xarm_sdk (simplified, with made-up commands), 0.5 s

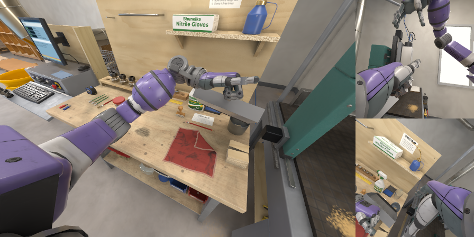R 477 -61 1443, -1 0 -100, 100 0 -1, 96, tips 15 -12 123, 21 106 124, 4 106 125, -13 107 122. L 420 0 1205, -51 -65 -55, -40 76 -52, 0, tips 66 -95 79, 23 -47 57, 5 -38 61, -12 -39 64. Camera 124 36 1396, 67 32 -67, 43 -90 0
right.set_servo_cartesian([477.2, -61.3, 1443.2, -179.7, 0.2, 89.9])
right.set_gripper_position(850)
right.move_thumb(14.9, -12.0, 123.1)
right.move_index(21.1, 105.6, 124.2)
right.move_middle(3.9, 106.3, 125.3)
right.move_ring(-12.5, 106.7, 121.6)
left.set_servo_cartesian([420.2, -0.5, 1205.3, -137.0, -40.7, 176.8])
left.set_gripper_position(0)
left.move_thumb(66.0, -95.3, 79.3)
left.move_index(22.8, -46.5, 56.8)
left.move_middle(5.0, -38.4, 61.0)
left.move_ring(-11.6, -39.1, 63.7)

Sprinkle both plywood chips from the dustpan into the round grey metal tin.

right.set_servo_cartesian([476.8, -61.3, 1443.2, -179.7, 0.2, 90.0])
left.set_servo_cartesian([495.4, -8.9, 1268.9, -136.8, -58.3, 177.4])
left.move_thumb(64.9, -96.0, 79.3)
left.move_index(23.1, -48.7, 55.7)
left.move_middle(5.1, -41.7, 56.3)
left.move_ring(-12.1, -43.1, 59.2)
